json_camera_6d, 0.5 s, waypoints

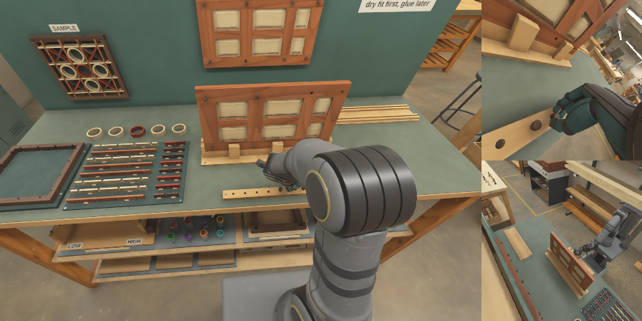R 173 90 739, 0 67 75, 83 -42 37, 10, tips 13 26 104, 20 48 105, 5 48 105. Base. Head -5 48. Camera 1493, 0 -67 -74
{"arm": {"position": [0.173, 0.090, 0.739], "rotation": [-0.562, -0.618, 0.551, 0.827, -0.419, 0.374], "gripper": 0.010, "thumb": [0.013, 0.026, 0.104], "index": [0.020, 0.048, 0.105], "middle": [0.005, 0.048, 0.105]}, "base": [0.000, 0.000, 0.000], "head": [-0.086, 0.839]}

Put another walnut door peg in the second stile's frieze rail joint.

{"arm": {"position": [0.173, 0.090, 0.739], "rotation": [-0.562, -0.617, 0.551, 0.827, -0.419, 0.374], "gripper": 0.000, "thumb": [0.013, 0.031, 0.103], "index": [0.020, 0.046, 0.105], "middle": [0.006, 0.045, 0.104]}, "base": [0.000, 0.000, 0.000], "head": [-0.088, 0.839]}
